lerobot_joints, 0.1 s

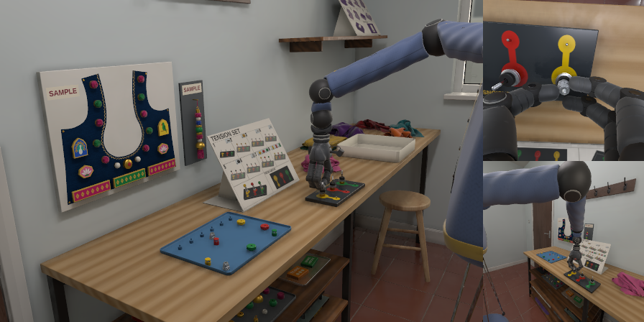R joints 101 56 -122 99 -67 2 40, 733 -462 50, 0 0 -100, -3 100 0, 8, tips 0 -17 160, 15 16 161, -15 9 159. Torso joints 730. Camera 3 915 581, 61 -75 -26, -78 -62 -4
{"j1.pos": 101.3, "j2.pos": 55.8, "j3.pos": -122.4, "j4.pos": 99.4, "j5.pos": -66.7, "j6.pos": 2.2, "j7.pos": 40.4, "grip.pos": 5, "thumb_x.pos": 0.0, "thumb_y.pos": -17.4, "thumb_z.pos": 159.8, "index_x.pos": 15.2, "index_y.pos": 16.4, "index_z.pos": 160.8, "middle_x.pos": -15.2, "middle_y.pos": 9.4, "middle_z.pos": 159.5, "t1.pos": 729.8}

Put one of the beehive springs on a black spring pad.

{"j1.pos": 101.2, "j2.pos": 55.8, "j3.pos": -122.4, "j4.pos": 99.3, "j5.pos": -66.6, "j6.pos": 2.2, "j7.pos": 40.3, "grip.pos": 3, "thumb_x.pos": 0.0, "thumb_y.pos": -15.3, "thumb_z.pos": 158.9, "index_x.pos": 15.2, "index_y.pos": 13.9, "index_z.pos": 159.8, "middle_x.pos": -15.2, "middle_y.pos": 9.3, "middle_z.pos": 159.3, "t1.pos": 729.8}
